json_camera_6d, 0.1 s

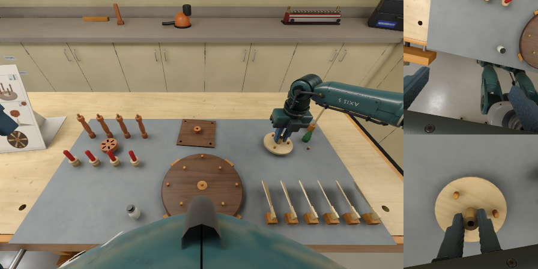R 287 13 624, 0 68 73, 100 0 0, 19. L -317 -13 222, 0 68 73, 100 0 0, 110. Base. Head 0 47. Camera 522, 0 -68 -73
{"right": {"position": [0.287, 0.013, 0.624], "rotation": [0.006, -0.732, 0.681, 1.000, 0.005, -0.003], "gripper": 0.019}, "left": {"position": [-0.317, -0.013, 0.222], "rotation": [0.000, -0.732, 0.681, 1.000, 0.000, 0.000], "gripper": 0.110}, "base": [0.000, 0.000, 0.000], "head": [-0.001, 0.821]}

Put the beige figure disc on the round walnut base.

{"right": {"position": [0.272, 0.004, 0.602], "rotation": [-0.026, -0.732, 0.681, 1.000, -0.019, 0.019], "gripper": 0.000}, "left": {"position": [-0.317, -0.013, 0.222], "rotation": [0.000, -0.732, 0.681, 1.000, 0.000, 0.000], "gripper": 0.110}, "base": [0.000, 0.000, 0.000], "head": [0.000, 0.821]}
